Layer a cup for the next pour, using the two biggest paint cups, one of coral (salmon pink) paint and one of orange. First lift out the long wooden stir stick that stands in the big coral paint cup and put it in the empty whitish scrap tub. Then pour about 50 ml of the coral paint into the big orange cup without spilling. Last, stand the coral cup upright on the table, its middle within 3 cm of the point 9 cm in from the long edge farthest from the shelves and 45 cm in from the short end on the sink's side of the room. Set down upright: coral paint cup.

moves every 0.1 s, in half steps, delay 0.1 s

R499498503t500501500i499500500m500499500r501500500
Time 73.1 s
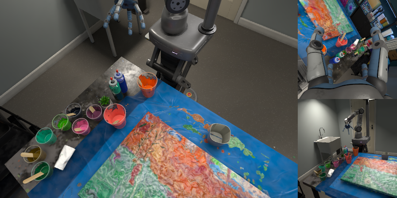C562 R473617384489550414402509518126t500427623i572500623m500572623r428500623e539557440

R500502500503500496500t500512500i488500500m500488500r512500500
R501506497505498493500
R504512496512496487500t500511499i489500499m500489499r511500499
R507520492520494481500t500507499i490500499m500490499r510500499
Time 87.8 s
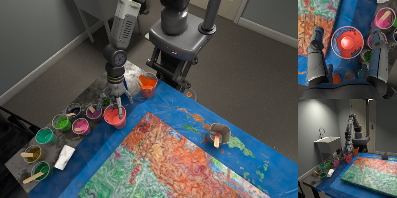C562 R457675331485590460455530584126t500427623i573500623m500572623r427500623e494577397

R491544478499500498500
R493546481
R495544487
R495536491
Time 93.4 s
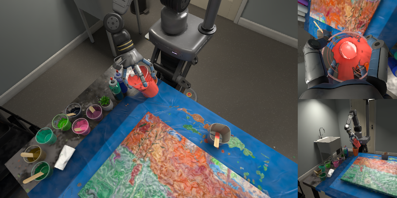C562 R489652349538578450468561572089t500447623i548500623m500549623r452500623e502563415

R561542568494492465500i492503500m499489499r511503499
R553542561494492470500i492503500m499489499r511503499
R540534547494492479500i492503500m499490499r510503499
R526522534496494484500i491503500m499491499r509503499
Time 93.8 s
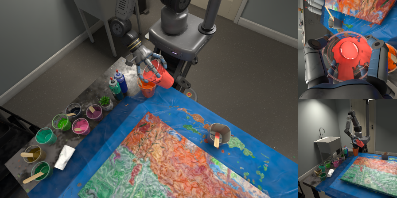C562 R502661363558564450480571567089t500447623i548500623m500549623r452500623e496565415

R513510518i491503500m499491499r509503499
Ri492503500m499490499r509503499
R500498504500500500500i492503500m499490500r510503500
R499498503t500503501i492503500m499490500r510503500
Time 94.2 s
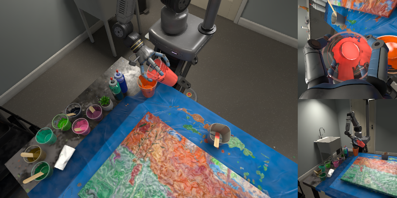C562 R504663366562560450483573566089t500447623i548500623m500549623r452500623e492567414

Ri492503500m499490500r510503500
Ri492503500m499489499r510503499
Rt500503500i492503500m499490499r510503499
Ri492503500m499490499r510503499
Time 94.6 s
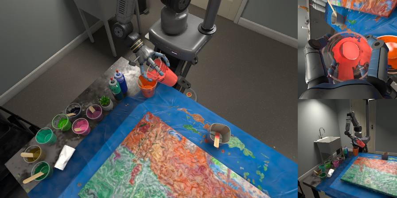C562 R504663366562560450483573566090t500446624i548500623m500549623r452500623e492567414

Ri492503500m499491499r509503499
Ri492503500m499490499r509503499
Ri492503500m499490499r510503499
Ri492503500m499490500r510503500
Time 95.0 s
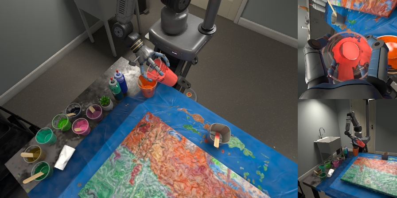C562 R504663366562560450483573566089t500446623i548500623m500549623r452500623e492567414

Ri492503500m499490500r510503500
Ri492503500m499490500r509503500
Ri492503500m499490499r510503499
Ri492503500m499490499r510503499
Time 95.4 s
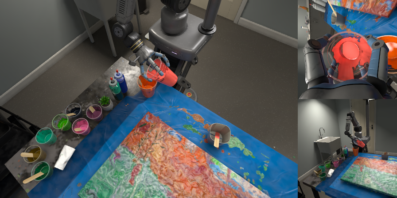C562 R504663366562560450483573566089t500446623i548500623m500549623r452500623e492567414

R499498503499500498500i492503500m499490499r510503499
R499498503499500494500i492503500m499490499r509503499
R497502504498500487500i492503500m499490499r509503499
R496504504497500481500i492503500m499490499r509503499
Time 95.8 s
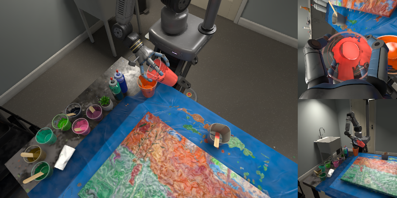C562 R504663366564558450485573566089t500446623i548500623m500549623r452500623e491568413

R493506504496500475500i492503500m499490500r510503500
R493506504496500470500i492503500m499490500r510503500
R494502505495500473500i492503500m499490500r510503500
R494500505497500477500i492503500m499489499r510503499
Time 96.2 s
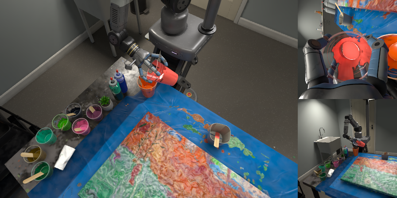C562 R503664366574544449499576564089t500446623i548500623m500549623r452500623e483575411

R495500503496500479500i492503500m499490499r510503499
R495498503497500481500i492503500m499490499r510503499
R496498504498500483500i492503500m499491499r509503499
R496498504496500484500i492503500m499490499r509503499
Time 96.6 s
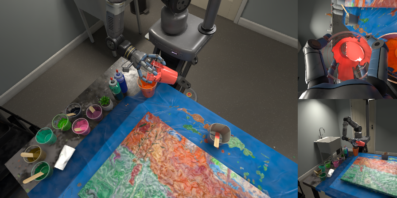C562 R502664366579531448511577563089t500446623i548500623m500549623r452500623e477582409

R496496504496500484500i492503500m499490499r509503499
R496496504499500485500i492503500m499490500r510503499
R495496503499500485500i492503500m499490500r510503500
R495496503496500484500t500508500i489500499m500488499r512500499
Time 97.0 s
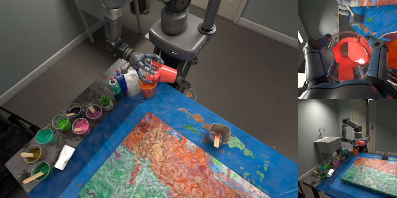C562 R501664367583521448520576562089t500446623i548500623m500549623r452500623e473587408

R495496503496500484500
R496496504499500485500
R496496504499500485500
R497498504497500486500
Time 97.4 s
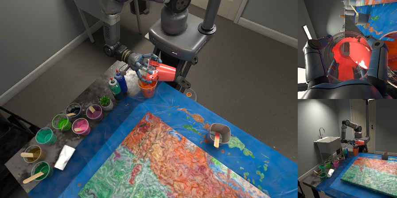C562 R499663367584510447529574561087t500448623i547500623m500549623r452500623e470592408

R496498502498500487500
hold
hold
hold
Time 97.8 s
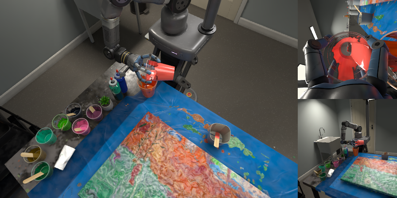C562 R499663367585504447534572560087t500448623i547500623m500549623r452500623e468596407

hold
hold
hold
hold
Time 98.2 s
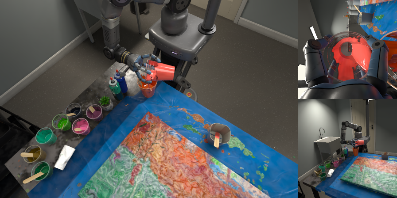C562 R499663367585504447534572560087t500448623i547500623m500549623r452500623e468596407

hold
hold
hold
hold
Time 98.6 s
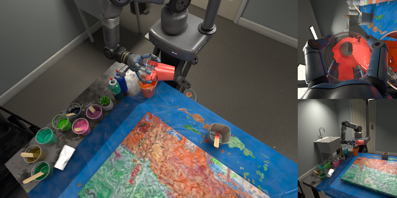C562 R499663367585504447534572560087t500448623i547500623m500549623r452500623e468596407

hold
hold
hold
hold
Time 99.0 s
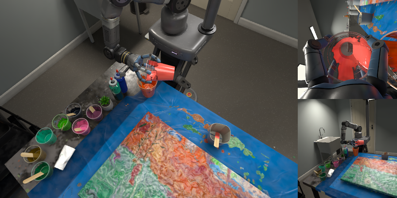C562 R499663367585504447534572560087t500448623i547500623m500549623r452500623e468596407

hold
R503498501500500504500
R505498502501500511500
R508498503501500520500
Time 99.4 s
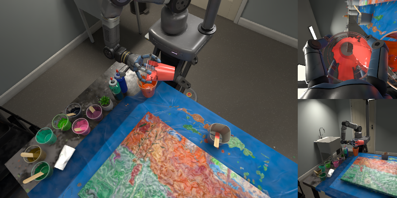C562 R499663366585506447533573561087t500448623i547500623m500549623r452500623e468595407

R510498502503500528500
R511500499504500530500
R513500498505500531500
R512498501505500533500
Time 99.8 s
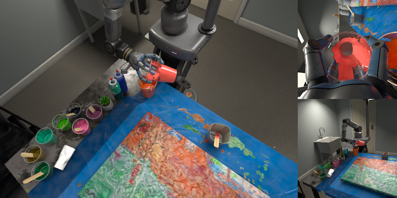C562 R501664366582524448517576562087t500448623i547500623m500549623r452500623e473587408

R512496501504500534500
R512494501505500536500
R510492502505502536500
R509490500503500532500
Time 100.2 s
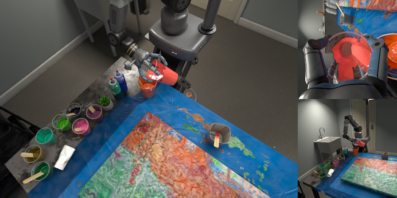C562 R503664366572547449497576565087t500448623i547500623m500549623r452500623e482576410

R509490500504500530500
R505490502503500523500
R504492503501500515500
hold
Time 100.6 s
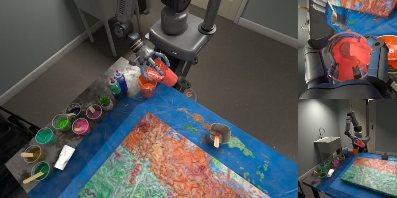C562 R504663366561561450482573566087t500448623i547500623m500549623r452500623e492567414

R501498502501500502500
hold
hold
hold
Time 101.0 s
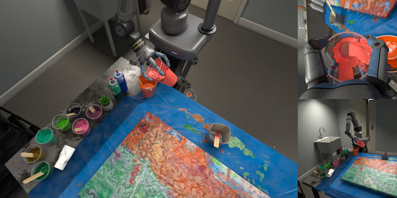C562 R504663366560563450480572567087t500448623i547500623m500549623r452500623e494566414

hold
R501490497500500504500
R503482492501500511500
R504474487502498521500
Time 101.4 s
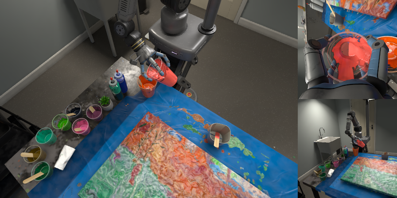C562 R505662365558564450479571567087t500448623i547500623m500549623r452500623e495566415

R507472483501496529500
R512474478498490532500
R517482476498484532500
R520494474497480530500
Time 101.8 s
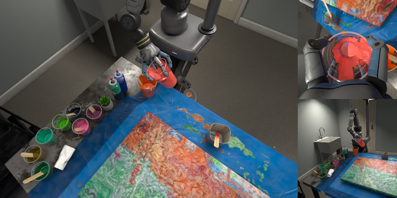C562 R506657361546576453460565565087t500448623i547500623m500549623r452500623e505560419

R523502475495478530500
R525508478494474528500
R529512481495472525500
R530518480494470523500
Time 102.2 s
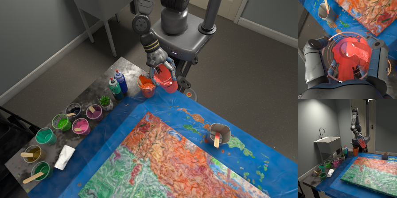C562 R511659355536583458436555553087t500448623i547500623m500549623r452500623e511559418

R530522480494470523500
R529526481496472522500
R530532480496472522500
R530546480494470523500
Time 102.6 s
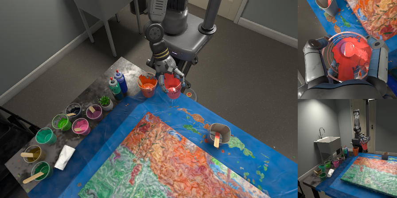C562 R518665351530588462417543535087t500448623i547500623m500549623r452500623e514561413

R529560481493472521500
R521574485495478516500
R512580492496486511500
R504564498
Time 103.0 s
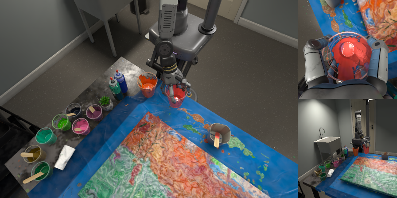C562 R523680347524590464407532516087t500448623i547500623m500549623r452500623e515567401

R499540503498498501500
R499518503
hold
hold
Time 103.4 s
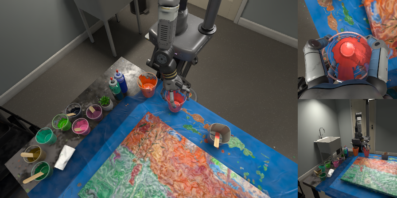C562 R523688347524590464406531515087t500448623i547500623m500549623r452500623e514573393

hold
hold
hold
hold
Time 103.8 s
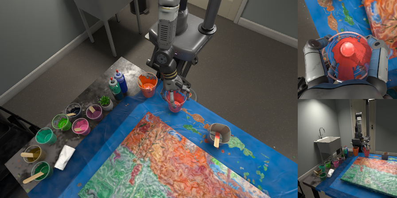C562 R523688347524590464406531515087t500448623i547500623m500549623r452500623e514573393

hold
hold
hold
hold
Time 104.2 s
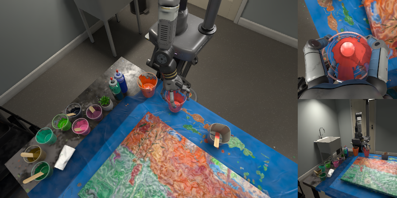C562 R523688347524590464406531515087t500448623i547500623m500549623r452500623e514573393

R500502504
R500506504
R499508503501500502500
R499508503
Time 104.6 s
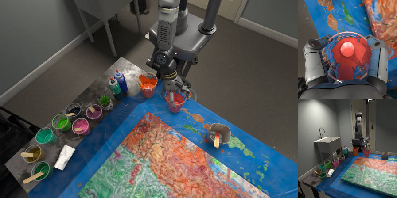C562 R523689347524590464406531515087t500448623i547500623m500549623r452500623e514574392

R499510503
R499510503
R500496504
hold
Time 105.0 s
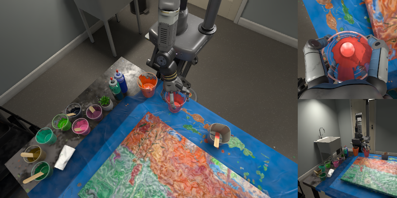C562 R523690347523591465406530515087t500448623i548500622m500548623r453500623e514575391

hold
hold
hold
hold
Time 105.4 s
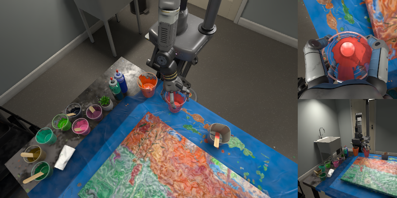C562 R524690347523591465406530515086t500449623i548500622m500549623r453500623e514575391

hold
hold
R499496503t500503500i494500500m500494500r506500500
R499494503t500501500i500500501m500500501r500500501
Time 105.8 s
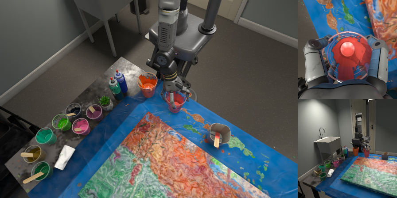C562 R523690347523591465406530515087t500449623i548500622m500549623r453500623e514575391

Rt500498500i502500500m500502500r498500500
R499494503t500496500i504500500m500504500r496500500
R501494502t500489500i512500499m500511499r488500499
R501492502t500477499i526500499m500523499r476500499
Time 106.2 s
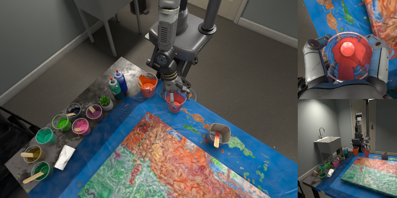C562 R523689347523591465406530515093t500445623i551500623m500552623r450500623e514574391

R499490503t500484500i521500500m500520500r479500500
R499488503t500493500i513500500m500513500
R498476505t500498500m500503500
R496460509t500499500
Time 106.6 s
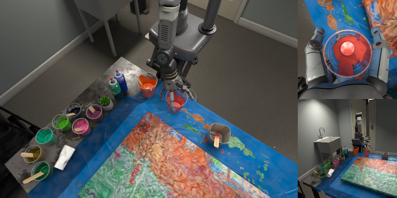C562 R523687347523591465406530515126t500428623i574500623m500574623r427500623e514573393

R492436515t500499500
R489416523r501500500
R483406529
R480412532
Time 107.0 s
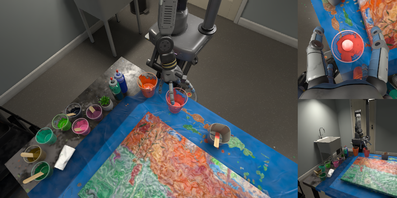C562 R521672350523590464406530515126t500427623i573500623m500573623r427500623e516565404

R485432528
R489456519
R493478508
hold
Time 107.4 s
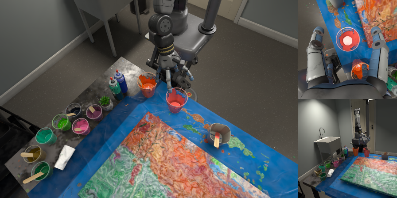C562 R519660354523590464406530515126t500427623i573500623m500573623r428500623e517558419

R499498503
hold
hold
hold
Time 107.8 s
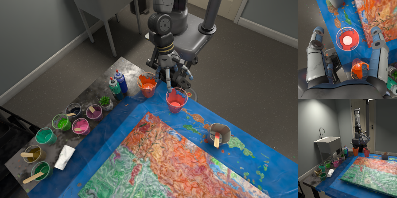C562 R518660354523590464406530515126t500427623i573500623m500573623r428500623e518558420

hold
hold
hold
hold
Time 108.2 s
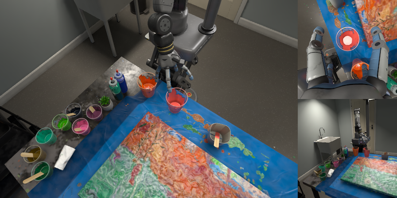C562 R518660354523590464406530515126t500427623i573500623m500573623r428500623e518558420

hold
hold
hold
hold
